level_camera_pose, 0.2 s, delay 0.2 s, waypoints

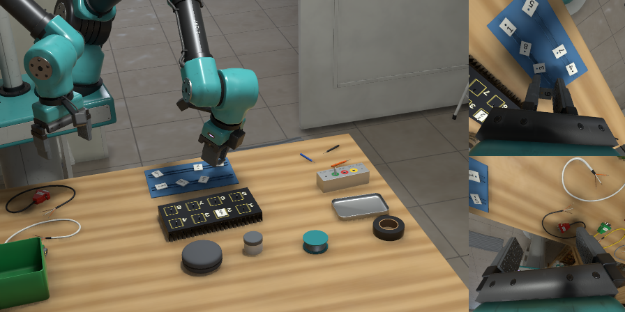R -400 799 1443, 0 100 0, -68 0 -73, 94. L -88 878 1498, -30 94 19, 55 1 84, 25. Camera 947, -3 51 86, 100 5 0
R400700611500600500432500427094 L478719625470594519555501584025

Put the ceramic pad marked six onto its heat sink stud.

L478719616460591508529505595022
